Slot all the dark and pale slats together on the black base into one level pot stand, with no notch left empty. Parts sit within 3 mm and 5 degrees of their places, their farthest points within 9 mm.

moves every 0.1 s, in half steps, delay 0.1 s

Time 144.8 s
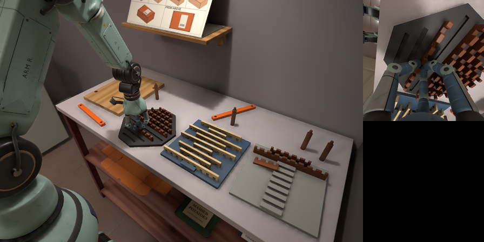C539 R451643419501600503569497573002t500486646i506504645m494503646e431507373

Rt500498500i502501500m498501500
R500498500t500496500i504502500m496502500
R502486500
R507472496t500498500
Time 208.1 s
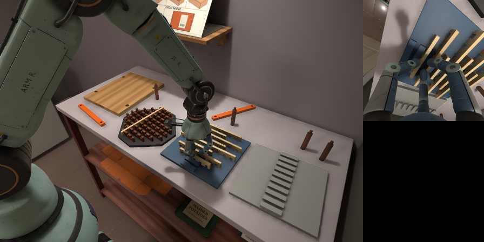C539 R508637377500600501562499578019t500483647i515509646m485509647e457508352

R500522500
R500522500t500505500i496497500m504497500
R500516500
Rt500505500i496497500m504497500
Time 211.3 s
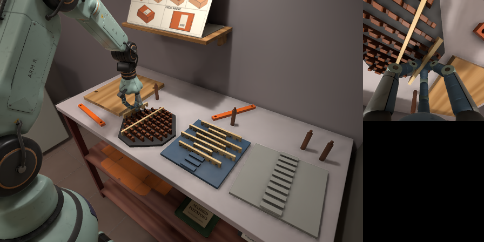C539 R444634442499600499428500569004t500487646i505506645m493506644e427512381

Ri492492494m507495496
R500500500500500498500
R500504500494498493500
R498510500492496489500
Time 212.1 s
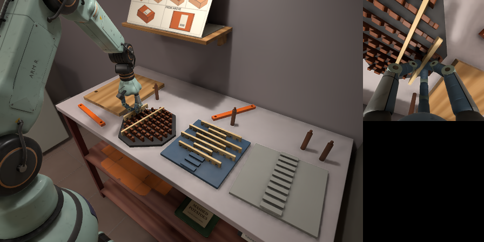C539 R444637441505600495427507568004t500487646i505506645m493506644e426514383

R500508500
R500506500
hold
hold
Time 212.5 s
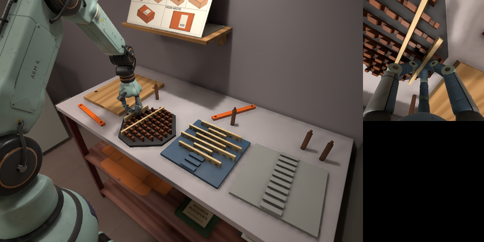C539 R444639441505600495427507568004t500487646i505506645m493506644e426515384

R500500500t500508497i494493496m505495497
Rt500503499i498498499m502498499
Rt500499500i501501500m499501500
R500498498t500497500i503502500m497502500
R500492500m498501500
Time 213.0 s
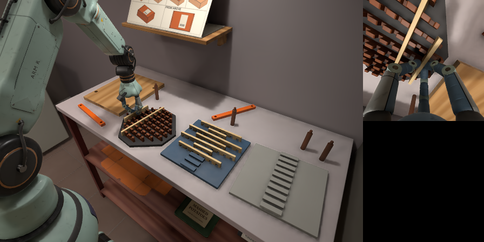C539 R444639441505600495427507568008t500484647i507507645m492507644e426515384

R500484500
R500482500i504501500m498500500
R502486500i505501501m497501501
R509492492498502500500i505501501m496501502
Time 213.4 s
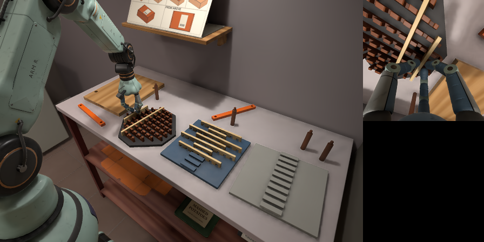C539 R444636441505600495427507568013t500483647i511508645m489508645e425513383

R516496487498504502500i504500501
R514502489m497500501
R507508494
R500514498
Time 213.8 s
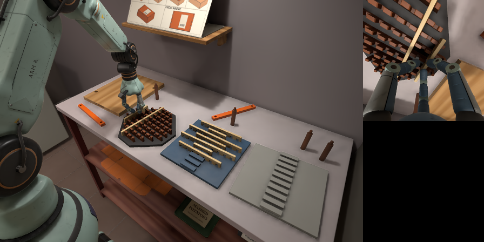C539 R447636439504600495428506569017t500483647i514508646m486508646e427513382

R498518500
R500520502m499501501
R500516502
R500510500
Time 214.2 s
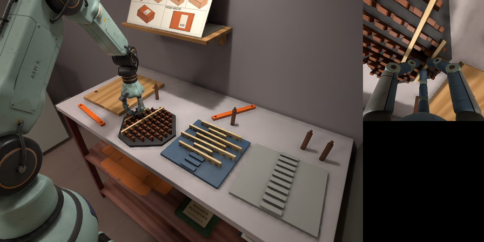C539 R446639439504600495428506569016t500483647i515508646m486507646e427514383

R500510498i501501501
hold
Ri501502502m498502502
Rm498503502
R502504498
R502496498i501503502m497503502
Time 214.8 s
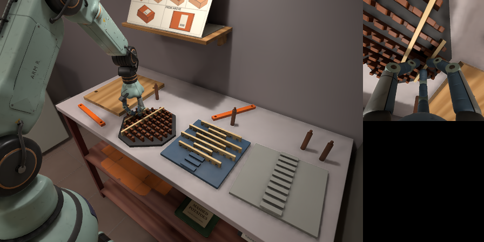C539 R446639439504600495428506569016t500483647i514508646m486507646e427514383

R505486495500504498500i502502501
R512478489500510500500m498501501
R529478474500520500500i500499499m501499499
R550484457502530500500
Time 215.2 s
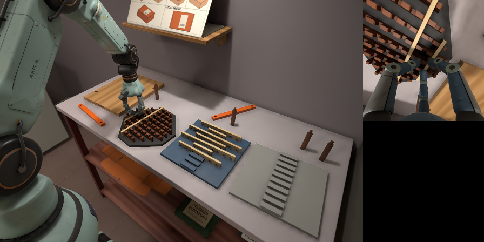C539 R448636438504600495430506571020t500483647i515510647m484510648e427512381

R568490441504542499500
R581496428502554500500
R588500423502558500500
R590502422502558500500
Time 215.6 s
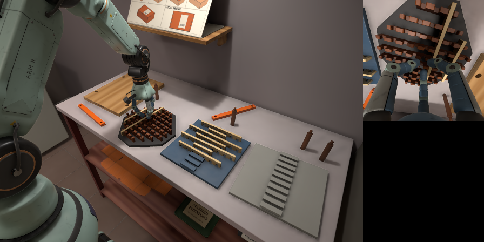C539 R464634424502600496460505592018t500483647i515509647m485509647e436508372

R592500420502560500500
R588500421502558500500
R588500421502558500500
R590500420502558500500
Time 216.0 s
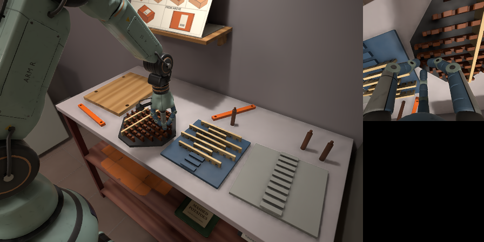C539 R484634407500600498504502600018t500483647i515509647m485509647e445507363

R592500422502558500500
R587500425502556500500
R576508433502550500500
R564514444502542498500
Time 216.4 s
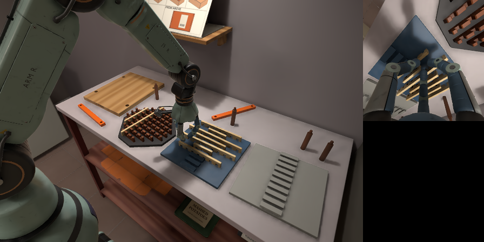C539 R503634390499600500545501589018t500483647i515509647m485509647e454509356

R545514460500528498500
R526510476500516498500
R512506489500508500500
hold
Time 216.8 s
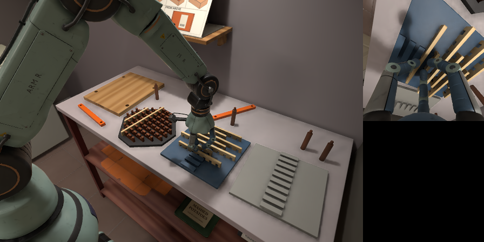C539 R512637382499600501562500579018t500483647i515509647m485509647e459511354

hold
hold
R500508500
R500516500
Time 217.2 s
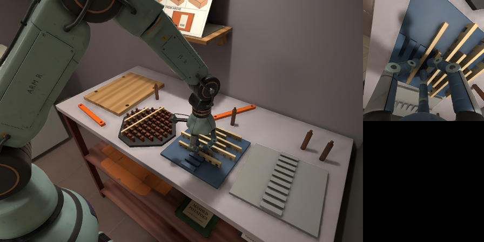C539 R512637382499600501562500578018t500483647i515509647m485509647e459511354

R500522502
R500522502t500505500i496497500m504497500
R500516500
Rt500505500i496497500m504497500
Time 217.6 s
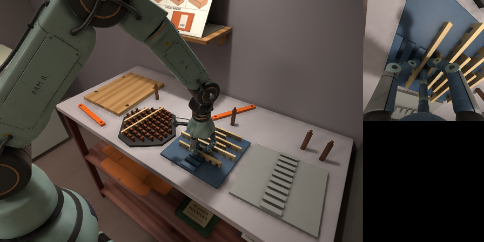C539 R512642382499600501562500578013t500486647i513507647m487507647e461514355

Rt500500499i495497500m500500499
R500502500i495497499
Rt500500499i494496499m499500500
Rt500504499i497498498m503498499
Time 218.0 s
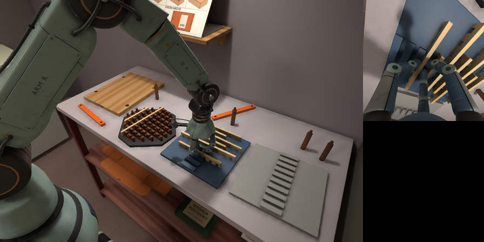C539 R512642382499600501562500578011t500485647i509506647m487507646e461514355

Rt500508497i495496496m507496497
Rt500512495i491493493m511493494
R500498500i491492493m510493494
R498486502t500511495m506494496
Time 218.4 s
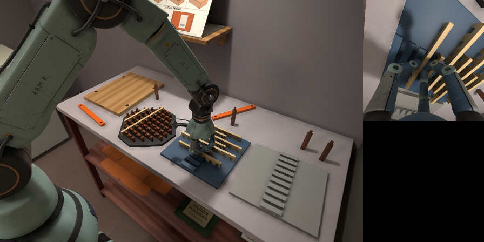C539 R512642382499600501562500578005t500487647i506506645m493506644e461514355

R495474505500496498500i493491495
R481462516500486500500m505494497
R463460530500476500500t500510495i491493494m507494495
R443472551500462500500
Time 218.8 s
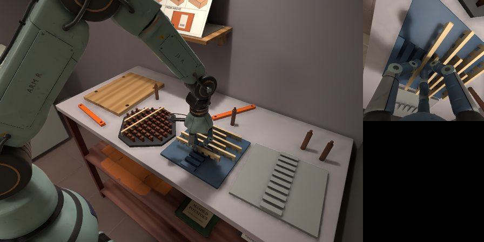C539 R509636385500600501556500583004t500486647i506506645m492506645e458511355

R426488566500450500500
R417498574500444500500
R412500577500440502500
R410500578500438502500
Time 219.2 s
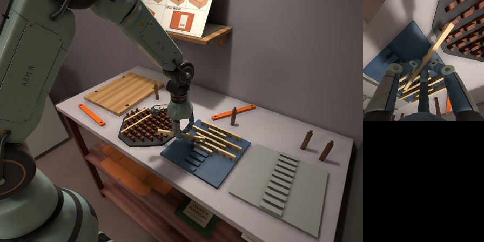C539 R490633401500600500516500599004t500487647i505506645m493506644e446506361

R408498580500438502500
R410498578500440502500
R408500580500440500500
R410500580500440500500
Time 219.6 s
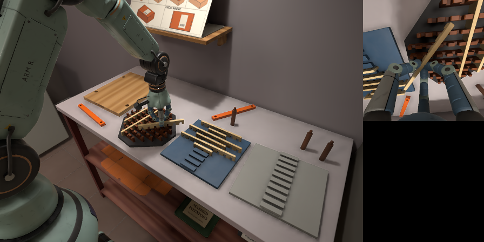C539 R473633416499600499475500597004t500487647i505506645m493506644e440506367

R412500577500440502500
R418504570500446502500i492492494
R434508558502456502500
R455506540502468502500
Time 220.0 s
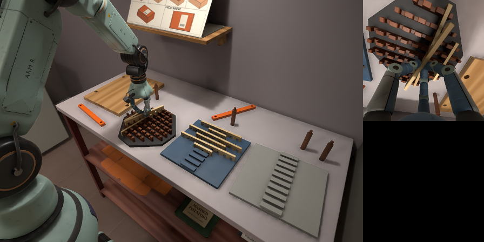C539 R452634434500600499435500576004t500486647i505506645m493506644e430509376

R472504524500480502500
R486500511
hold
hold
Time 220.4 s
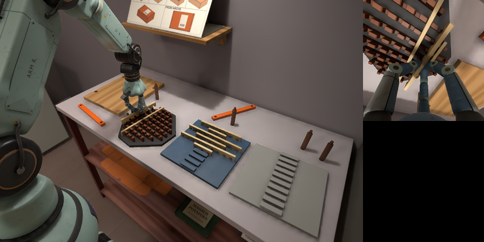C539 R448634437499600499428500570004t500486647i505506645m493506644e429510378

R502500500
hold
hold
R500506500494496493500
R500510500487496486500
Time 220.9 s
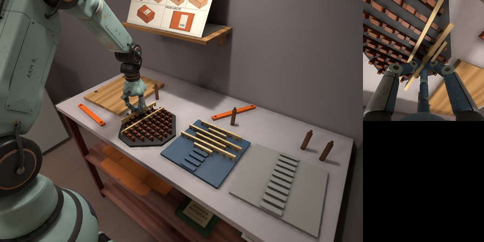C539 R449634437500600499428500570004t500486647i505506645m493506644e428511379

R498516502490498490500
R498518502
R500516500
R500512498
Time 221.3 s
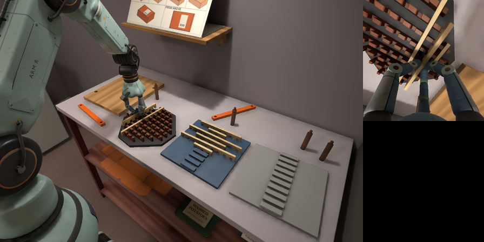C539 R449638437505600493427509568004t500486647i505506645m493506644e428513382

R500508500t500511495i493491494m507495496
R500506500
hold
hold
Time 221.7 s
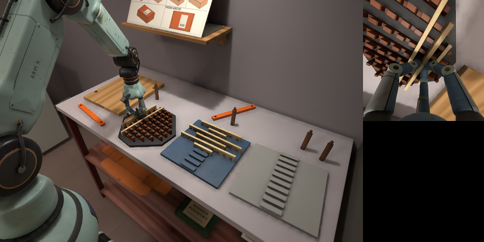C539 R449639437505600493427509568004t500487647i505506645m493506644e428514383

Rt500508496i494493496m505496497
R500500500t500503499i498498499m502499499
Rt500499500i501501500m499501500
R500498500t500497500i503502500m497502500
R500492500t500497500i503502500m498501500
R500484500
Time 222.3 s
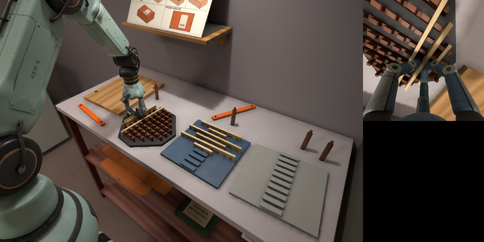C539 R449638437505600493427508568010t500483647i508508645m491508644e428513382

R500482500i504501500m498500500
R502486498i505501501m497501501
R511492492502502502500i505500501m496501501
R518496486m497501501
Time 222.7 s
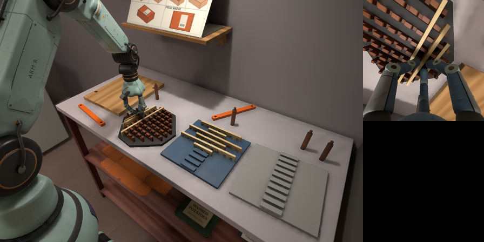C539 R449635436505600494427508568015t500483647i512508646m488508645e428512380

R512502489502502502500i502500501m497500502
R503508495m498500501
R500514500
R500518500t500500499i501500500
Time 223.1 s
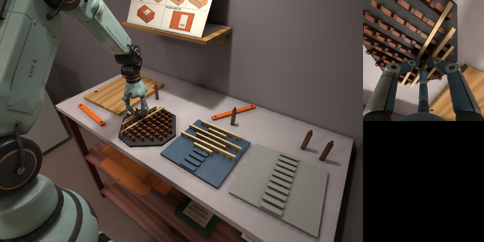C539 R451636435504600495428506569018t500483647i514508646m485508646e429511379

R500520500
R500518500
R500512500
Rm499501501
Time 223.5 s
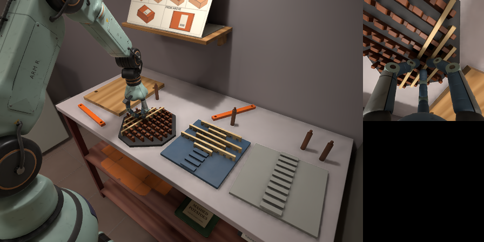C539 R451639435504600495428506569017t500483646i514507645m486507645e429513381

Ri501502501
Ri501502502m499502502
R500508498i501503502
R500502498m499503502
R502496498
R505486495498504500500i502503502m498503502
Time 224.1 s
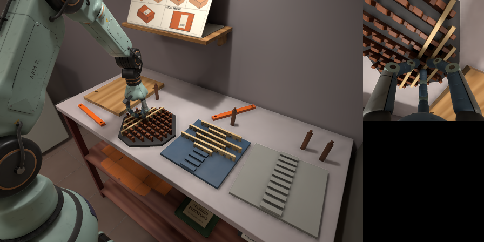C539 R451638435504600495428506569018t500483646i514509647m485509647e429512380

R513478491500508500500i501501501m499501501
R530478479502518500500i500499500m500499500
R548484466502530500500i499498499m501499499
R566492452502542500500m501499499
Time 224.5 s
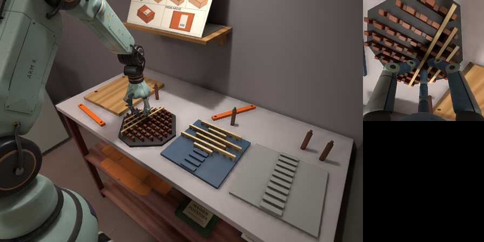C539 R457634430503600495438506578019t500483646i515509647m485509647e432510376

R580496441502552500500
R587500435502556500500
R589500435502558500500
R589500435502556500500
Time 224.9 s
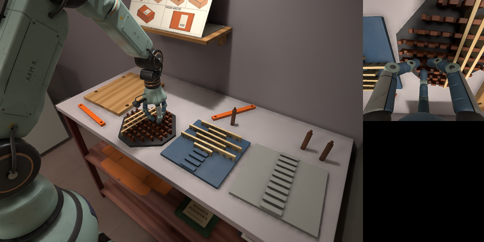C539 R476634417501600496475504597018t500483646i515509647m485509647e440508369

R589500435502558500500
R589500435502558500500
R590500432502558500500
R588500433502558500500
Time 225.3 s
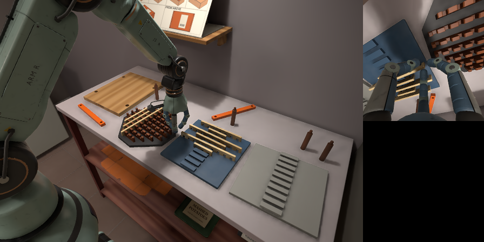C539 R496634402500600498519502598018t500483646i515509647m485509647e449509363

R587502437502556500500
R578508443502550500500
R566516452502542498500
R545514468502528498500
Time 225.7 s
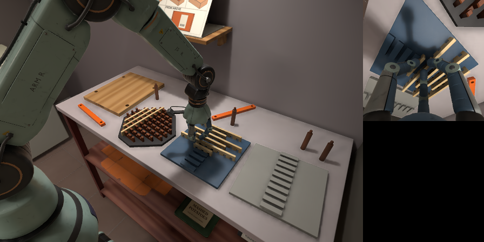C539 R511635391499600500551501586018t500483646i515509647m485509647e457512358

R525508483502516500500
R511504492
R504502497500502498500
hold
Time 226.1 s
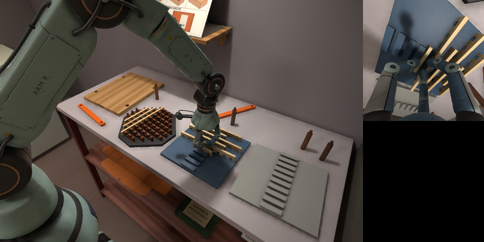C539 R516637387500600501560499580018t500483646i515509647m485509647e461514356

hold
R498508500500502500500
R500518500
R500522502498502500500
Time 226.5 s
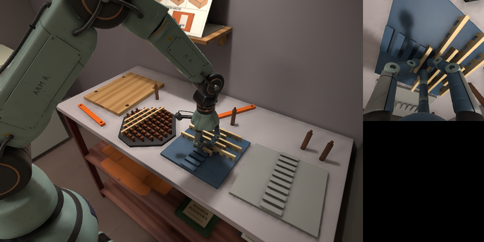C539 R516639387500600501561499579018t500483646i515509647m485509647e461515357

R500522502t500504501i495497500m504497500
R500516500
Rt500505500i495497500m505497500
R500502500t500500499i495497499m505497499
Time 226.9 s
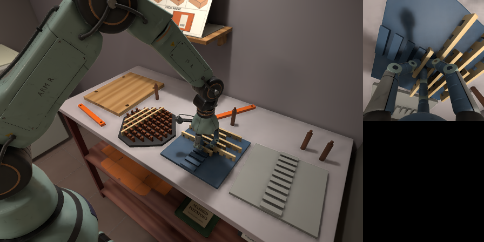C539 R516642388500600500561500579011t500485648i511507647m489507647e463517358

Ri494496499m501499499
Ri494496499
Ri499499499m500499499
Rt500506498i496497497m505496498
